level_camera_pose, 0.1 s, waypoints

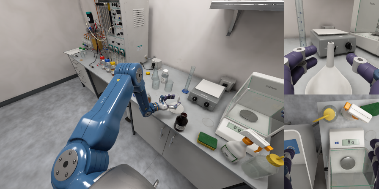R 566 308 185, 1 100 1, -73 0 69, 126, tips 0 -75 146, 12 74 147, -12 74 147. L 232 538 533, 92 0 38, 38 1 -92, 50, tips 0 34 146, 12 -33 146, -12 -33 146. Camera 645, -1 67 74, 100 1 0
R642577296501600501427500569126t500500500i500500500m500500500 L558635383592500538538501408050t500500500i500500500m500500500

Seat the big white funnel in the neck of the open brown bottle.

R641577296500600500427500569126 L558635384592500538538501408044t500495500i500505500m500505500
